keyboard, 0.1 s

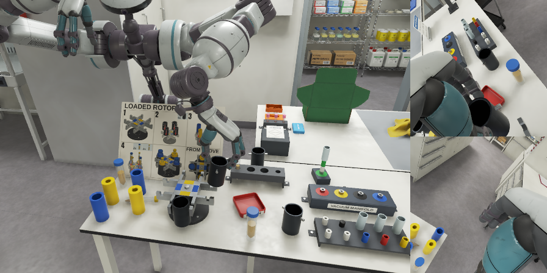R -395 180 921, 0 100 0, -15 0 -99, 119, tips 21 -14 152, 30 130 154, 6 130 155. L 29 489 708, -13 99 2, -98 -14 16, 46, tips 21 -25 153, 30 -91 155, 5 -90 154. Base. Camera 698, -1 50 87, 100 3 0

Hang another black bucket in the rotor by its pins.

L> a4 s3 e1 x15
